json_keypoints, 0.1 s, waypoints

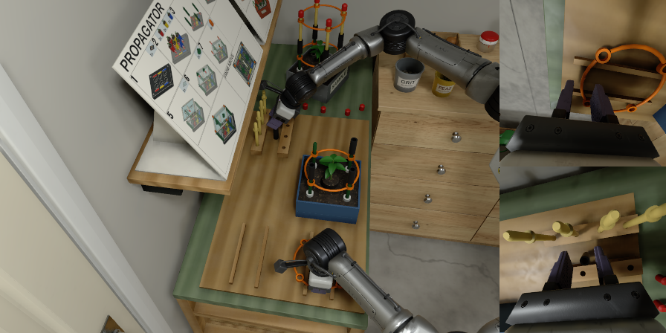R 643 -463 96, 48 -13 -87, -26 -97 0, 38. L 586 103 63, 0 0 -100, -26 -97 -1, 30. Base. Camera 726 545 1093, 1 -63 -77, -100 7 -7
{"right": {"points": [585.4, -446.8, 200.3, 650.9, -434.4, 96.4, 635.9, -490.6, 96.5]}, "left": {"points": [585.8, 102.7, 182.6, 579.7, 78.9, 62.5, 592.6, 127.6, 62.8]}, "base": [0.0, 0.0, 0.000]}

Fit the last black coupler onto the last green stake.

{"right": {"points": [585.4, -446.8, 180.3, 650.9, -434.4, 76.4, 635.9, -490.6, 76.5]}, "left": {"points": [586.6, 103.2, 183.5, 579.4, 78.5, 63.6, 592.4, 127.2, 63.4]}, "base": [0.0, -0.5, 0.000]}
